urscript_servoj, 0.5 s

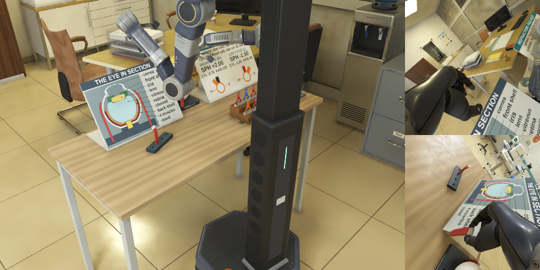R joints 13 42 -73 66 70 -57 -72, 450 73 140, 18 4 -98, -27 96 -1, 5, tips 15 32 125, 15 60 126, 7 44 65, -10 42 58, -22 41 52. L joints 26 20 -1 110 46 -89 -39, 502 229 373, 32 -20 -93, -79 49 -37, 21, tips 15 -22 125, 16 -72 126, 6 -43 74, -10 -40 66, -21 -39 59. Torso joints 781. Base. Camera -973 886 891, 71 -47 -52, -56 -83 -2
servoj([0.2286, 0.7307, -1.2774, 1.1434, 1.2233, -0.9944, -1.2485]) # right
rq_move(241) # right
set_thumb([0.015, 0.032, 0.125]) # right
set_index([0.015, 0.060, 0.126]) # right
set_middle([0.007, 0.044, 0.065]) # right
set_ring([-0.010, 0.042, 0.058]) # right
set_little([-0.022, 0.041, 0.052]) # right
servoj([0.4524, 0.3577, -0.0148, 1.9216, 0.8086, -1.5486, -0.6885]) # left
rq_move(200) # left
set_thumb([0.015, -0.022, 0.125]) # left
set_index([0.016, -0.072, 0.126]) # left
set_middle([0.006, -0.043, 0.074]) # left
set_ring([-0.010, -0.040, 0.066]) # left
set_little([-0.021, -0.039, 0.059]) # left
set_torso([0.781])
set_base([0.000, 0.000, 0.0000])

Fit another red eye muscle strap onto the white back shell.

servoj([0.2799, 0.7701, -1.1888, 0.9513, 1.3129, -1.0203, -1.4483]) # right
rq_move(255) # right
set_thumb([0.016, 0.040, 0.122]) # right
set_index([0.017, 0.053, 0.124]) # right
set_ring([-0.010, 0.042, 0.057]) # right
set_little([-0.021, 0.041, 0.053]) # right
rq_move(199) # left
set_thumb([0.015, -0.021, 0.125]) # left
set_index([0.015, -0.072, 0.126]) # left
set_ring([-0.010, -0.040, 0.065]) # left
set_little([-0.022, -0.039, 0.059]) # left
set_base([0.000, 0.000, 0.0001])
